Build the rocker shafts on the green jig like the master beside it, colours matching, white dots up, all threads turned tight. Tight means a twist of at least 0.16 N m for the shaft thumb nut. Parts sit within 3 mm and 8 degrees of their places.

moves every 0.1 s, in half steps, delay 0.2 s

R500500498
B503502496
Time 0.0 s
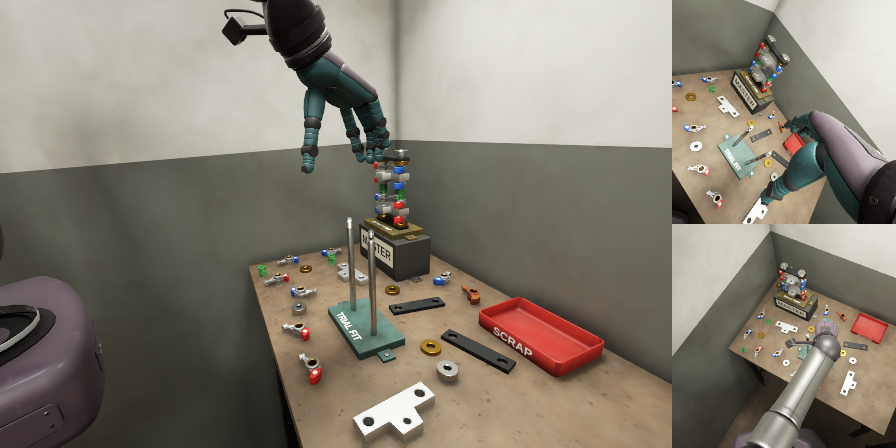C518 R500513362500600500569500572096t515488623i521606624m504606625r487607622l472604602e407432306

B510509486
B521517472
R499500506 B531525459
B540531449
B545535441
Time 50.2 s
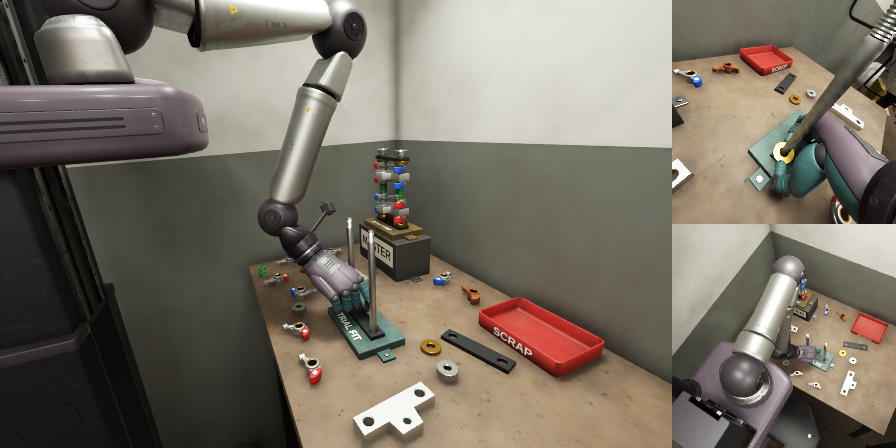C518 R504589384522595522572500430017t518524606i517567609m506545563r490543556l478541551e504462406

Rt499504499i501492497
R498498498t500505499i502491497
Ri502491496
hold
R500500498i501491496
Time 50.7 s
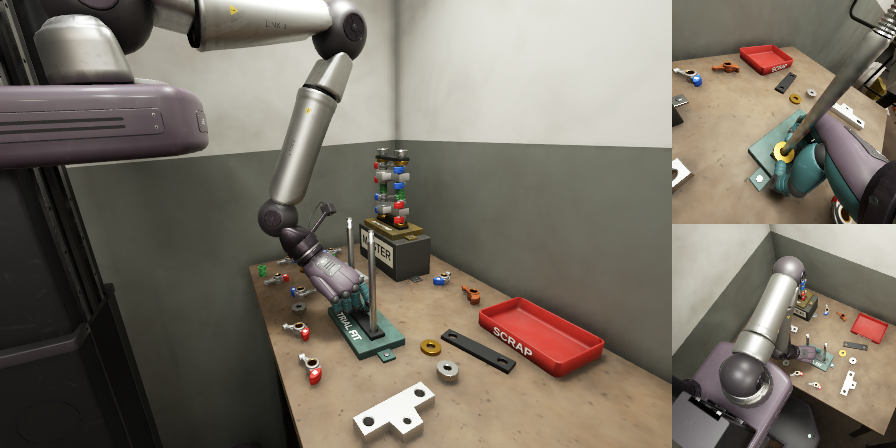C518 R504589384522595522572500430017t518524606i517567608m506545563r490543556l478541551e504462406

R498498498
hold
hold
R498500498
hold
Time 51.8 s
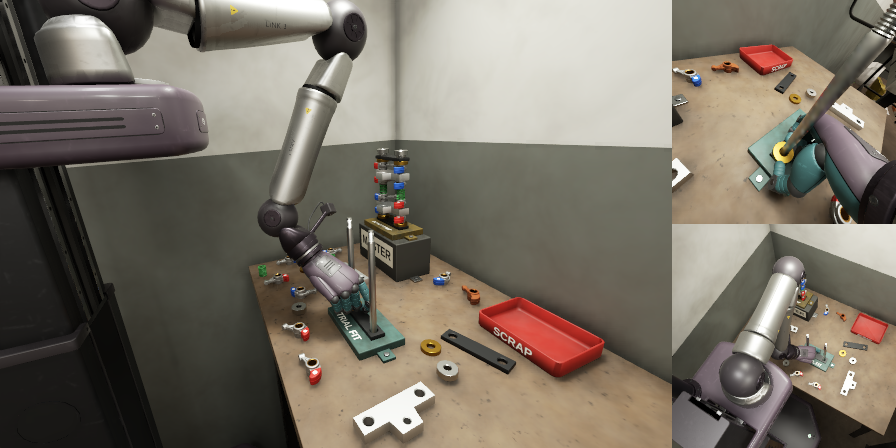C518 R504589384522595522572500430020t519522607i517569608m506545563r490543556l478541551e504462406

R498500498t499498499i499507499m500498507r500498506l501497504
Rt500501499i500502500m500500506r500499504l501499505
R496490497m500500505r500500503
R491474496i500499500r500500502l501500503
R463474491500502498500i500499500r500500502l500500502
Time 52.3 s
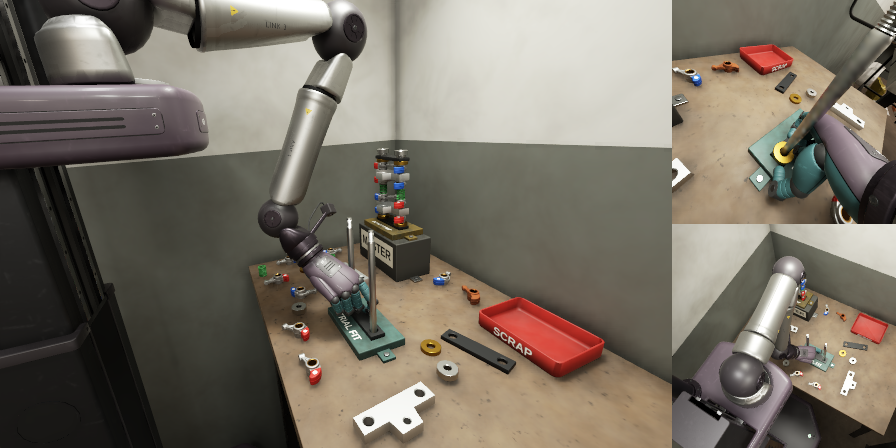C518 R504590384522595522572500430029t517517607i516578607m506543571r490540562l479539556e504462406

R424490484498504498500r500500502l500500502
R399502506498496498500r500500502
R398502549500478498500r500500502
R421492591500460498500
R448482621502446498500
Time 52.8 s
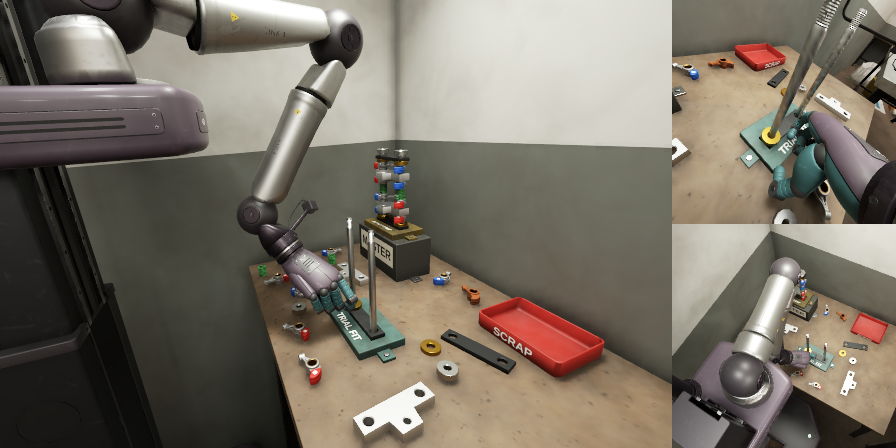C518 R493587384522595521572499431029t517517607i516577607m506543574r490540565l479539559e502465408

R469474637502440498500
R482470643502436498500
R484470644502434500500
R481472639502430500500
R470478631502428500500
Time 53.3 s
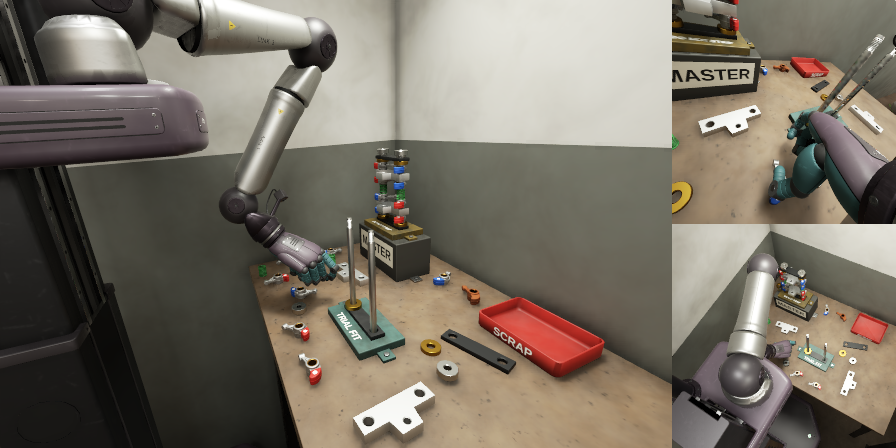C518 R484583409514595529592498462029t517517607i516577607m506543574r490540566l479539559e491463422

R458486620504426499500
R451502603504430499500
R453520583504438501500
R461534560502454500500
R474540534502470500500
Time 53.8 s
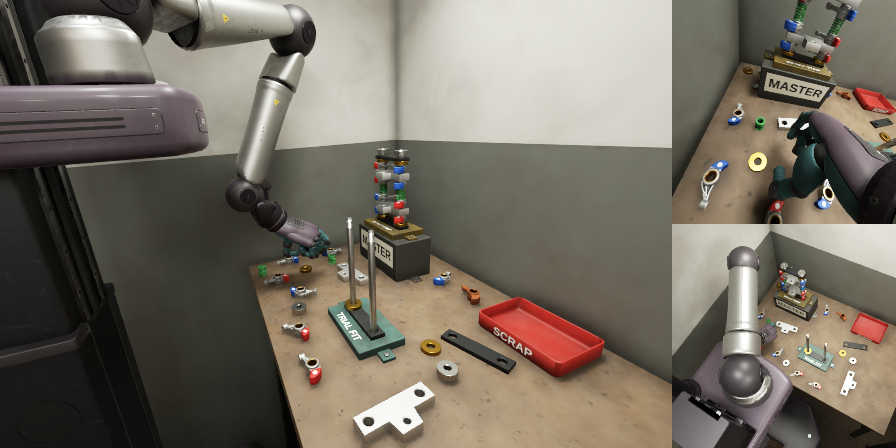C518 R476581434498594533600498510029t517517607i516577607m506543574r490540566l479539559e480454431

R487532516e484534511
R493520505
hold
hold
hold
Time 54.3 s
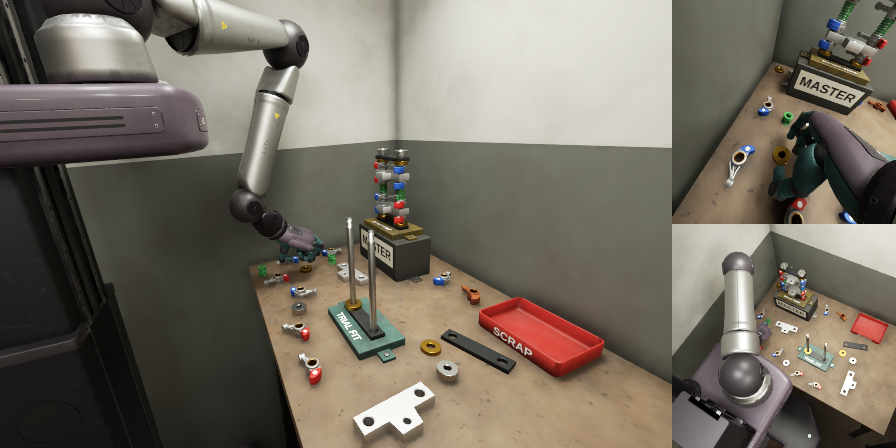C518 R472587440492594533596499527029t517517607i516577607m506543574r490540566l479539559e476460434

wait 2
R504510499
R510522500500498500500
R513534498
R513538498
R509536497500500500500
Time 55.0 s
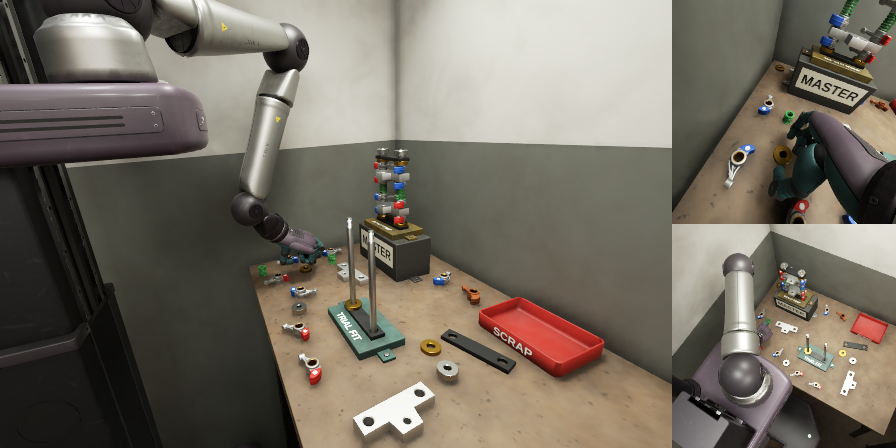C518 R472589441492594533596499527029t517517607i516577607m506543574r490540566l479539559e476461434

R504528499
R500518498
hold
Rt499500500
hold
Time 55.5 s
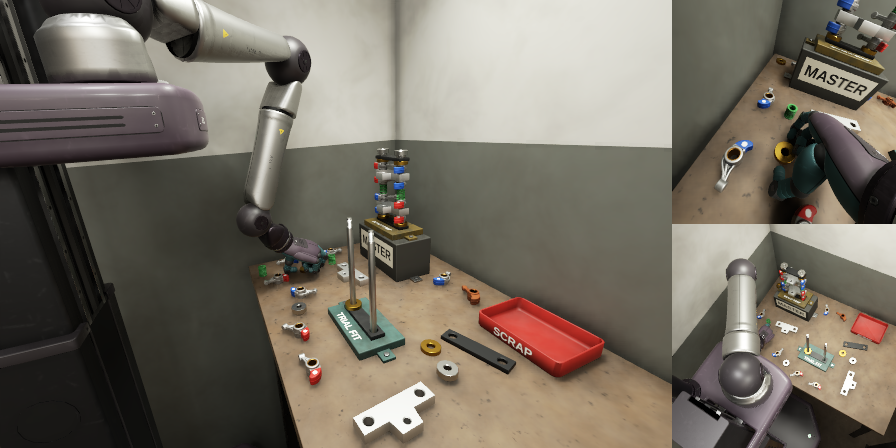C518 R474595441492594533596499527028t517517607i516577607m506543574r490540566l479539559e476467433

Rt499499500
hold
Rt500505500i501494500
Rt501512500i501488500
Ri501488500
R500500498t501510500
Rt499500500i500500499
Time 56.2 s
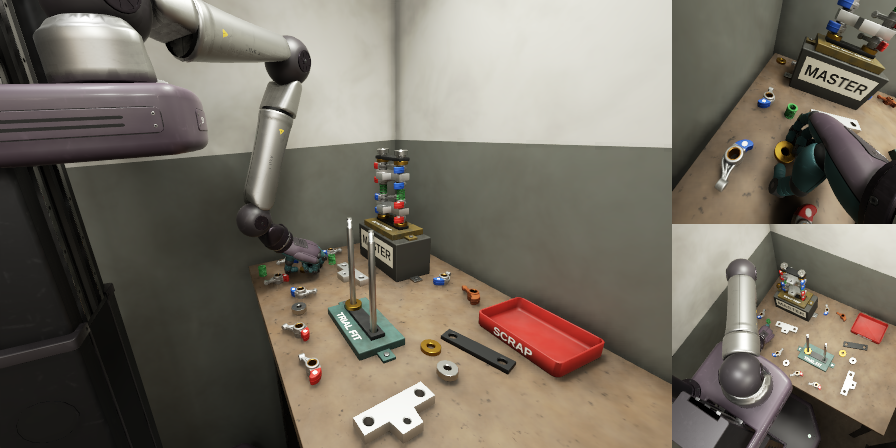C518 R474596441492594533596499527020t517522607i517569608m506543574r490540566l479539559e476467433

Rt499500499i501497498m500500499r500500499l500500499
R500500498t499503498i501494497m500500497r500500497l501500497
Rt499505498i501493497
Rt499507498i501491498m500500497r500500497
R498500498i501492498m500500497r500500497l501500498
